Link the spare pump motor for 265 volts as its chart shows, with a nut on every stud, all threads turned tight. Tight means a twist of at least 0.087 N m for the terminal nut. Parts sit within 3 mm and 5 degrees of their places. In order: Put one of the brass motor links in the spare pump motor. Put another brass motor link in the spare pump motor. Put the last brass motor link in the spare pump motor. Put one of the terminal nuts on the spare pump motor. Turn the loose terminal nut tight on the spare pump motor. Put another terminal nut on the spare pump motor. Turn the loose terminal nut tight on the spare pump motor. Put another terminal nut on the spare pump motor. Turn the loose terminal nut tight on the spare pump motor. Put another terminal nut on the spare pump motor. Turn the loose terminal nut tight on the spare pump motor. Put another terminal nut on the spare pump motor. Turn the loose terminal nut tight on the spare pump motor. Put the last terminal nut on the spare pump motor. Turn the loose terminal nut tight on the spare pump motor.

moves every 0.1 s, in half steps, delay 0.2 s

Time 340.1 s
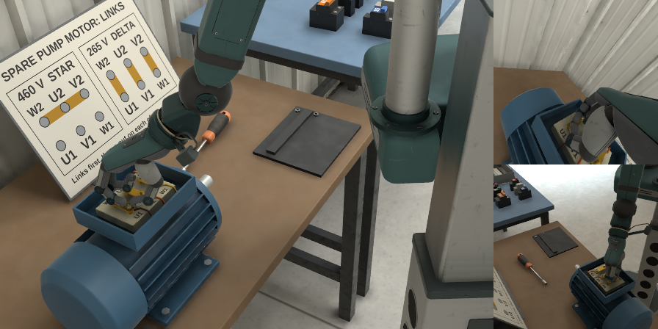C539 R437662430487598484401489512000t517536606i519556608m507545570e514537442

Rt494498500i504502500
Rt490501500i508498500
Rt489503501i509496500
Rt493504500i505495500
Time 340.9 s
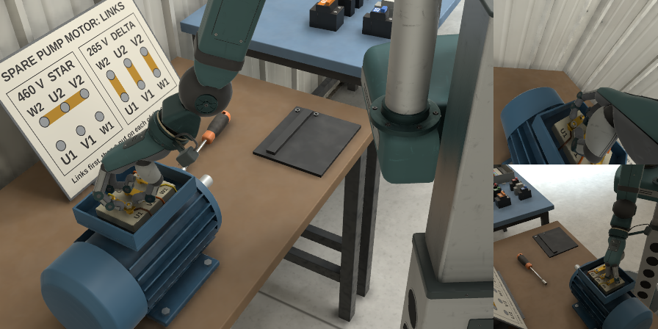C539 R437662430487598484401489512000t507537606i527556608m507545570e514537442

Rt507505498
Rt507505497
Rt508505496
Ri496494496
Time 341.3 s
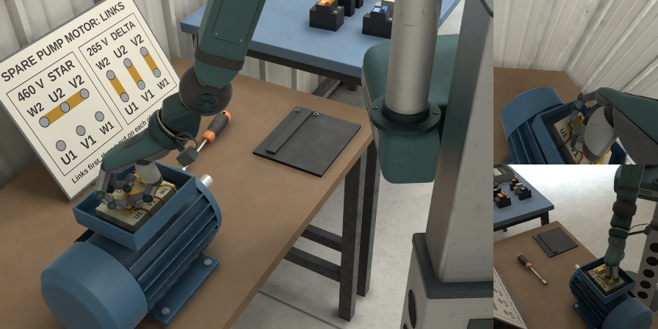C539 R437662430487598484401489512000t510538606i525554608m507545570e514537442

R501502498t507507496
Rt507507495
hold
Ri500493496
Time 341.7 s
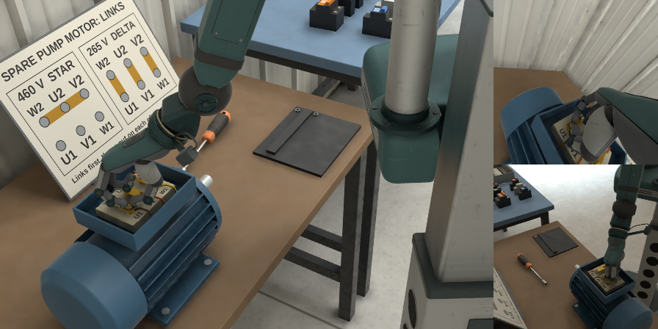C539 R437662430487598484401489512000t514536607i521555608m507545570e514537442

Rt502499500i499502500
Rt502498499i498505499
hold
Rt497498500i503504500
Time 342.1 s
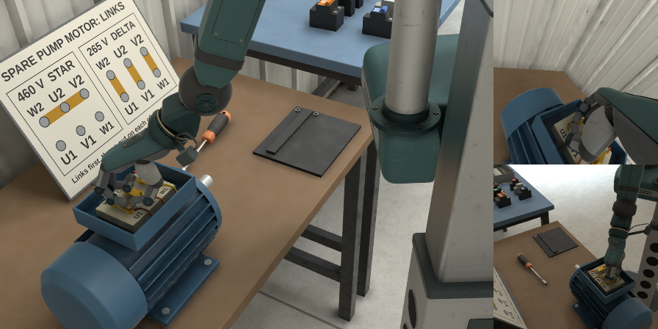C539 R437662430487598484401489512000t517535606i519556608m507545570e514537442

Rt492500500i507500500
Rt489501500i510497500
Rt491503500i507496500
Rt497504500i502495500
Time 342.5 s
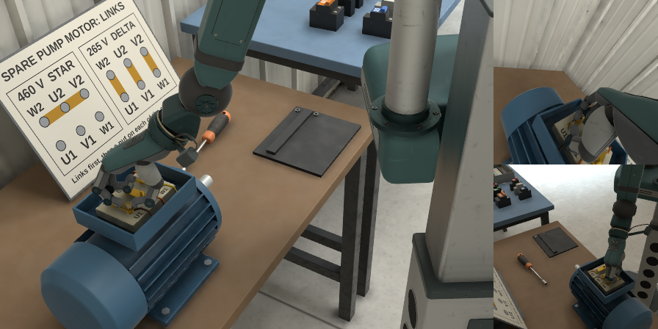C539 R437662430487598484401489512004t516534605i521561608m507545570e514537442

Rt503507499i497492498
Rt506509498i494490497
Rt506506498i495493497
Rt506505498
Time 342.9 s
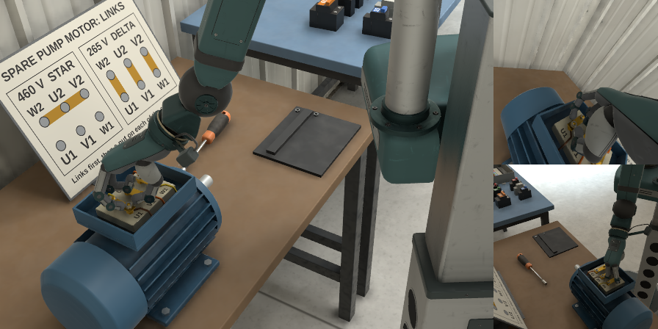C539 R437662430487598484401489512000t509538605i527555608m507545570e514537442

Rt507505497
Rt507506497i497494496
Rt507507496
Rt507507496i497494496
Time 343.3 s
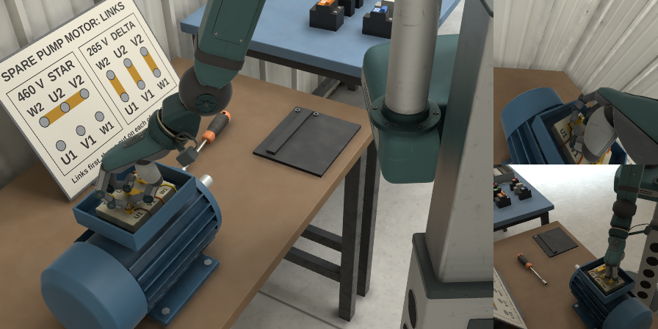C539 R437662430487598484401489512000t511537607i524554609m507545570e514537442

Rt506507495i497494496
Rt506508495
hold
Rt502499499i498501499
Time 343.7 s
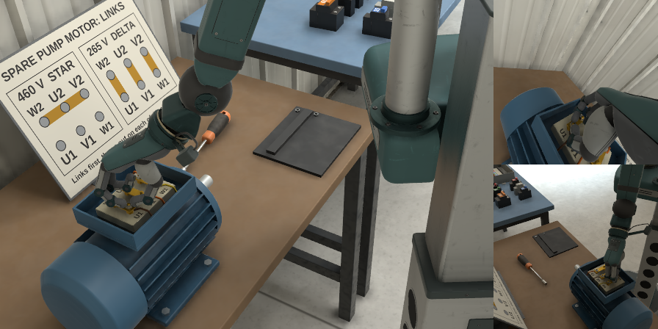C539 R437662430487598484401489512000t515536607i521556609m507545570e514537442

Rt503498499i499504499
Rt502497499i499505500
Rt498498500i501505500
Rt493499500i505501500
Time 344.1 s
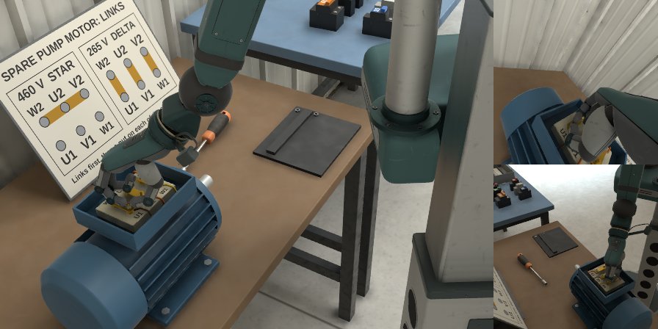C539 R437662430487598484401489512001t518535606i518557608m507545570e514537442

Rt490501500i509498500
R500500500t490502500i508496500
Rt494504500i504495500
Rt501506499i499493498
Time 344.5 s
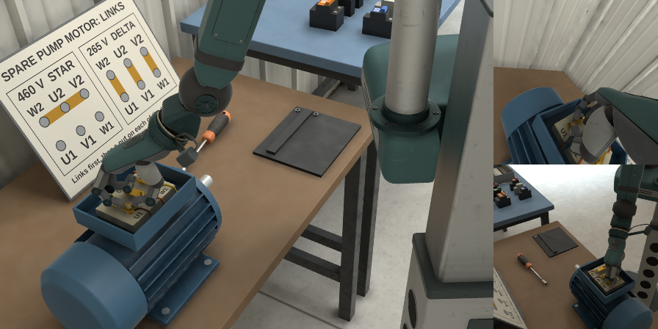C539 R437662430487598484401489512004t513534605i523560608m507545570e514537442

Rt506509498i496491497
Rt507509498i495491497
Rt506505499i496494498
Rt507505498i496495497
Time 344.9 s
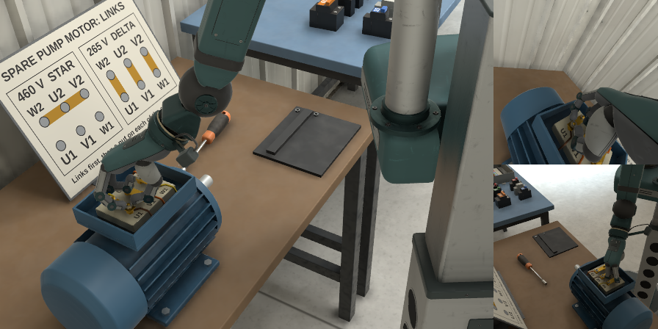C539 R437663430487598484401489512000t509539605i526553607m507545570e514537442

Ri496495496
Rt508506496
Ri496494496
Rt507507495
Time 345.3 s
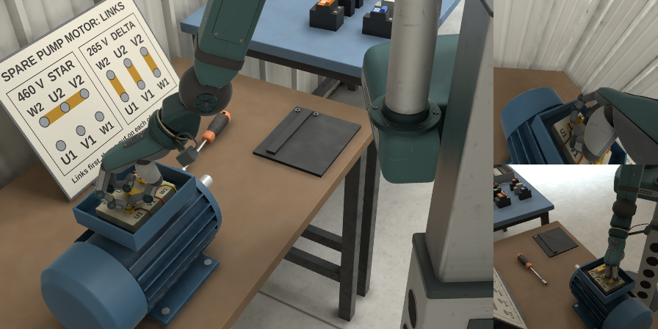C539 R437662430487598484401489512000t511537607i524554609m507545570e514537442

Ri497494496
Rt506508495
hold
Rt503499499i500503500
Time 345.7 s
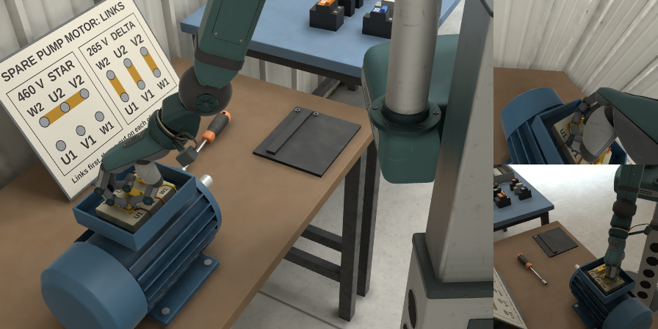C539 R437662430487598484401489512000t515536607i520556609m507545570e514537442

Rt503498499i500506500
Rt501497499
Rt496498500i504503500
Rt491500500i507499500
